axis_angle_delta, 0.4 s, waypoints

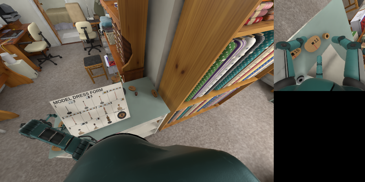R 521 396 850, 58 -10 -81, 24 -93 29, 78, tips 0 -48 152, 41 24 152, -41 24 152. Base. Head -24 52. Camera 98 -30 1492, 56 -25 -79, -41 -91 0

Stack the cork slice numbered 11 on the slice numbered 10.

position: 2.0 -0.8 -4.3; rotation: -0.31 0.27 0.91 0.4; gripper: 7.9; thumb: 0.0 0.1 0.0; index: 0.0 0.0 0.0; middle: -0.1 0.0 0.0
base: 0.0 0.0 0.0
